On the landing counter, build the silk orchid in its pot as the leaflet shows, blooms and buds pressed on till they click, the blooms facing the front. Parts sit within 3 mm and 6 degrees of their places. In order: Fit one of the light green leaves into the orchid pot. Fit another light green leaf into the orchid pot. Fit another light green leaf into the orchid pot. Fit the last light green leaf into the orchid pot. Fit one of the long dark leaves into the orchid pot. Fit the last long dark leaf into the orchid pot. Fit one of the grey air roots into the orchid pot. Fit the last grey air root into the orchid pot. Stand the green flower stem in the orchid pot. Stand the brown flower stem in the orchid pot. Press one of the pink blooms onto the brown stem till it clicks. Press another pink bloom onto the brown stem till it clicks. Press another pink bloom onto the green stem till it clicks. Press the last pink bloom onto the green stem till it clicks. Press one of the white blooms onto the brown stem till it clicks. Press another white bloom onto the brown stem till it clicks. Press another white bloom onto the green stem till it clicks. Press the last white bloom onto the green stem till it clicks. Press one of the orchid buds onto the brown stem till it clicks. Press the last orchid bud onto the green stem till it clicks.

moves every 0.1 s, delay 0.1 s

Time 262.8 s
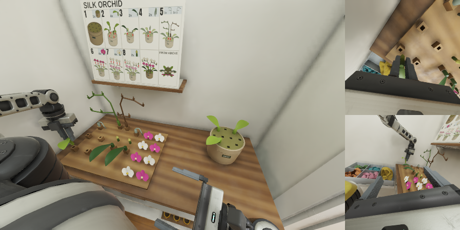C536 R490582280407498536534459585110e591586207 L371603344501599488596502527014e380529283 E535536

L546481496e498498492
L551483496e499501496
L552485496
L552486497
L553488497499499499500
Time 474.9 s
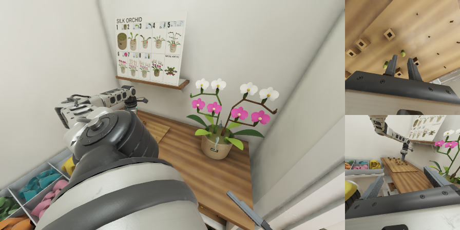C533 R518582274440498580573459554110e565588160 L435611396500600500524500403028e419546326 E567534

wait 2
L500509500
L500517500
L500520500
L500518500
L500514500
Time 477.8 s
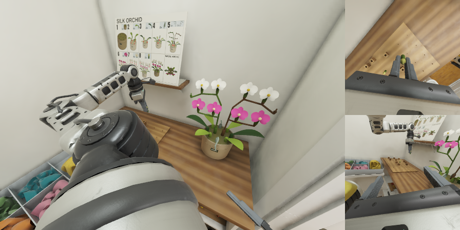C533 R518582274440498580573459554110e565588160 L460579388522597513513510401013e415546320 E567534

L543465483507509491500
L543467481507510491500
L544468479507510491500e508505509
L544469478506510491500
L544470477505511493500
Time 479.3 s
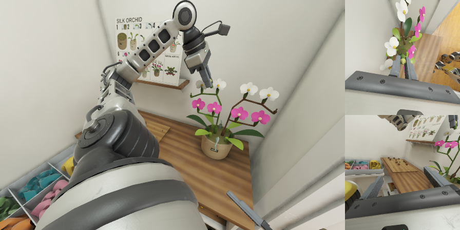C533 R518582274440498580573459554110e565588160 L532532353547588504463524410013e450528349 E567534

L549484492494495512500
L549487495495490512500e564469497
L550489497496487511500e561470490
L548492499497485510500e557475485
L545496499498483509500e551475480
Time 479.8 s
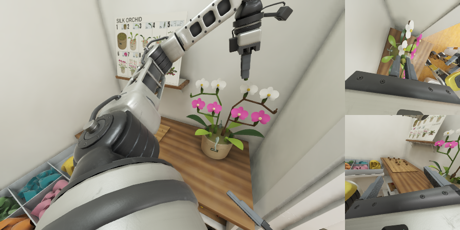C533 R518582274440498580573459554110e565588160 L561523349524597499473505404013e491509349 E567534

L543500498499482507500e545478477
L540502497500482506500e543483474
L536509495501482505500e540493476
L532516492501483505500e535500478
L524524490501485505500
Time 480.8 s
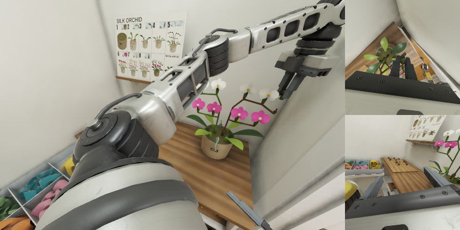C533 R518582274440498580573459554110e565588160 L589540340500600504523504403013e520508334 E567534

L496508496500500501500
hold
hold
hold
hold
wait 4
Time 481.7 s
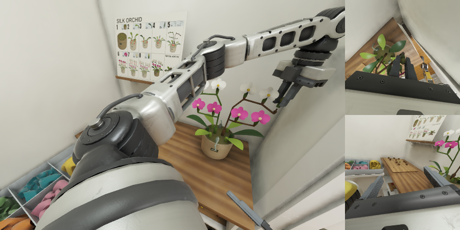C533 R518582274440498580573459554110e565588160 L587545339498600504524505403013e519510336 E567534

L500502500
L500504500501500500500
hold
L500502500
L500504500
L500506500
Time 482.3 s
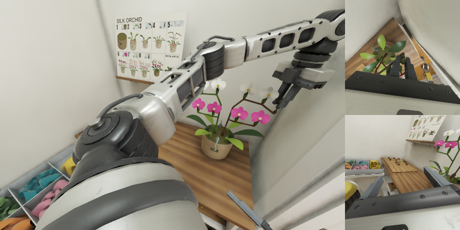C533 R518582274440498580573459554110e565588160 L587546338498600505524505403013e519510336 E567534

L500504500
hold
L500500500
hold
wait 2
L501504500
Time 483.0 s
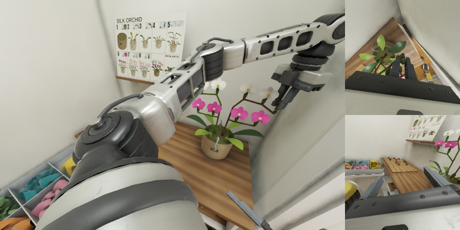C533 R518582274440498580573459554110e565588160 L587548339498600505524505403013e519511337 E567534

L502507499
L504508498
L506508497
L506509497e504500497
L505510498
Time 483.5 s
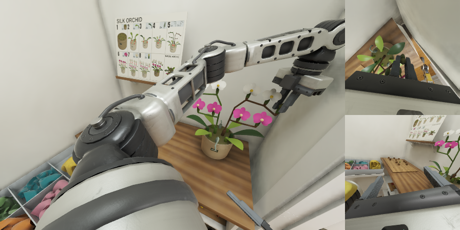C533 R518582274440498580573458554110e565588160 L589551338498600505524506403013e520513336 E567534

L503511499
L502512500
L501511501500500501500
L500509501
L498504502
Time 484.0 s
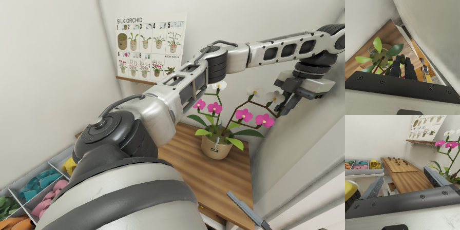C533 R518583275440498580573458554110e565588160 L591552337499600506524506403013e521513336 E567534

L495499504
L493496505
L493494504
L494494503
L497495502
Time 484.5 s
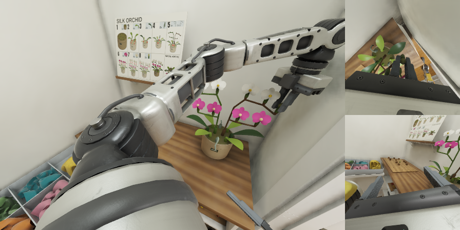C533 R518582274440498580573459554110e565588160 L588550338498600506524506403013e519512337 E567534

L499497501
hold
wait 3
L500501500
L500503500
L500504500
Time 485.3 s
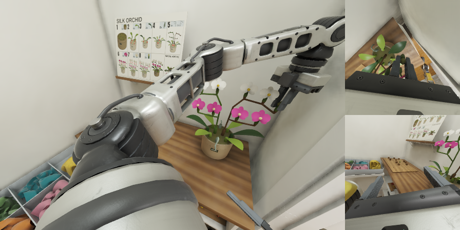C533 R518582274440498580573459554110e565588160 L587549339498600505524506403013e518511337 E567534

hold
L499501501
L499500501500500500510
L500500501500500500509
hold
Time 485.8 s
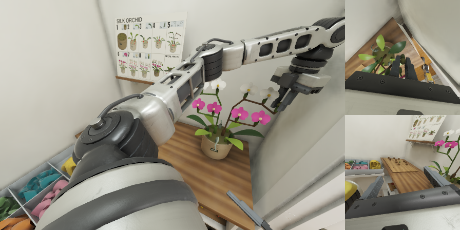C533 R518582274440498580573459554110e565588160 L587549338498600505524506403023e518512337 E567534

L500500500
hold
hold
hold
L500490500
L501480500
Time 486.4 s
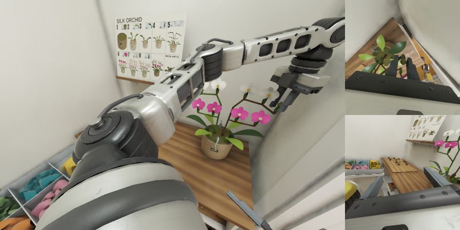C533 R518582274440498580573459554110e565588160 L587549339498600505524506403022e518512337 E567534

L500471503499502501500
L498466508498504501500
L493465511498507498500
L486467513497510494500e484487507
L479473514496513492500e472491516
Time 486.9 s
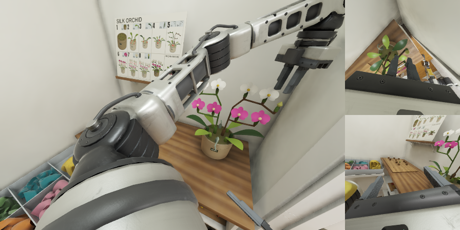C533 R518582274440498580573459554110e565588160 L584530343502600502514502401022e517504335 E567534

L474480513495514491500
L471487511495514490500
L469491510495514488500
L468494508495514487500
L467497506496513487500
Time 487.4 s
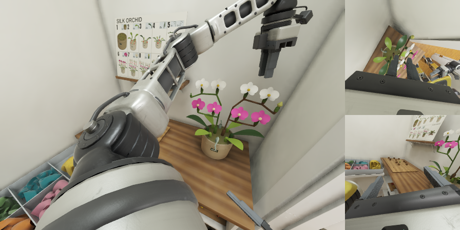C533 R518582274440498580573459554110e565588160 L570523348520598491489493401022e501506345 E567534

L465500505497511486500
L463500505497510485500
L461501506497508483500
L460502507498505482500
L458503510498502482500
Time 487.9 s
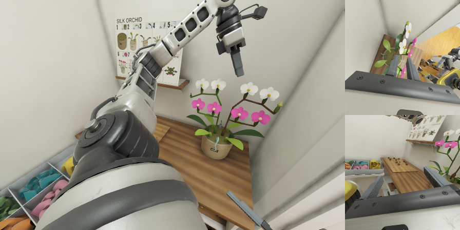C533 R518582274440498580573459554110e565588160 L550523351545587481469495405022e473518353 E567534

L456504514498500482500
L455505518499497483500
L454506522499493484500e447528476
L454507524499491486500e454529474
L454508526500489488506e460527472
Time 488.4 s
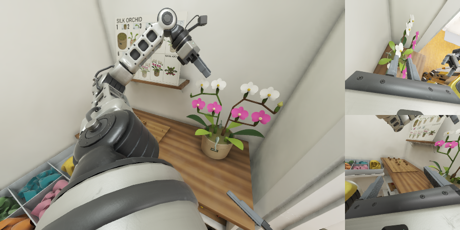C533 R518582274440498580573459554110e565587160 L526526361572568484475503403022e440533345 E567534

L455510527500487491500e467525472
L454512528500487493500
L454513528499487495500
L454515528499486497500
L455517527499485498500
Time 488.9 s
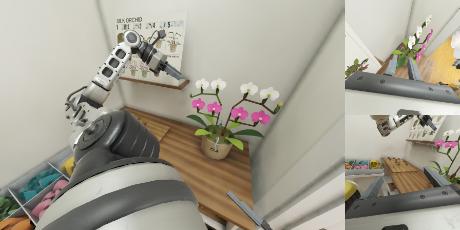C533 R518582274440498580573459554110e565588160 L498533377583556505502505400028e421547327 E567534

L455519526499485499500
L454522525498486501500e490510483
L455525524497487502500e493509486
L456528521496487503500
L456530519496488504500
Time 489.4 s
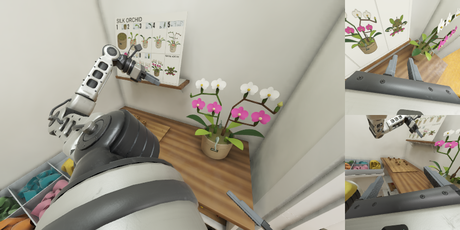C533 R518582274440498580573459554110e565588160 L473545390579557523528501404028e415553318 E567534

L456532517496488505500
L456534515496488505500
L456535512495489506500
L457537509495489506500
L458538507495490507500
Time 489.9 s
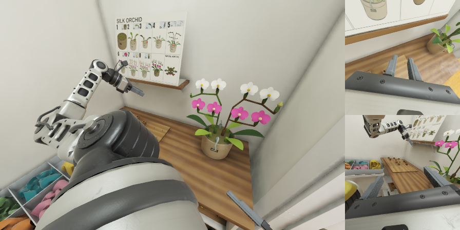C533 R518582274440498580573459554110e565588160 L451562397568566533546497411028e413553313 E567534

L457538506495490507500
L458539503495490507500
L459540501495491508500
L461541500495492508500
L463543499495492508500
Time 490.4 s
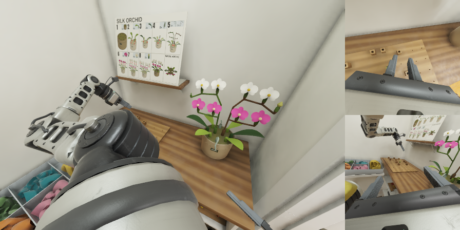C533 R518582274440498580573459554110e565588160 L429584399552577537561496421028e411554309 E567534

L468545499495493509500
L475545500495494508500
L486541503497496506500
L495534506498498505500
L502523507
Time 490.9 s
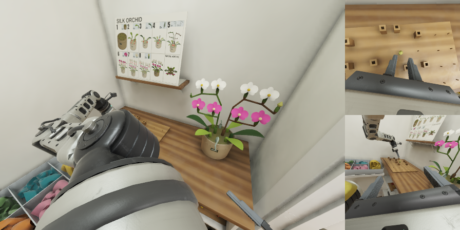C533 R518582274440498580573459554110e565588160 L415609399537586535570499428028e414558311 E567534

L505514506500500502500
L503507503
hold
hold
L500500500
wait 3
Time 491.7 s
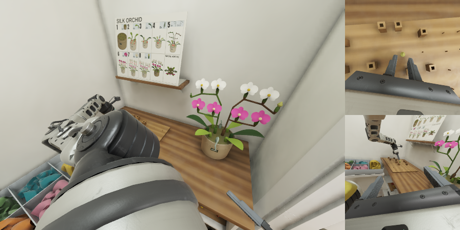C533 R518582274440498580573459554110e565588160 L416613401536587535570500428028e415559312 E567534

L503507503
L505514506
L507517508
L507517507
L505512505
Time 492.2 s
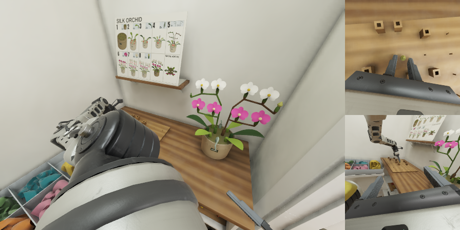C533 R518582274440498580573459554110e565588160 L419619404536587535570500428028e417561315 E567534

L502507502
L501503501
hold
hold
L500500500500500500472
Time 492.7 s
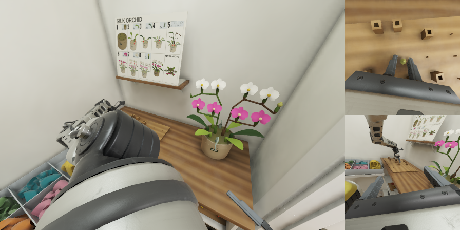C533 R518582274440498580573459554110e565588160 L420621405536587535570500428028e419563317 E567534

hold
hold
hold
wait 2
L500492500
L502482499
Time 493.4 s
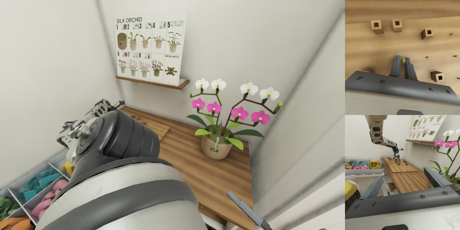C533 R518582274440498580573459554110e565588160 L420621405536587535570500428013e419563317 E567534

L507472498
L515466497
L525463496
L533463494500500499500
L538465493
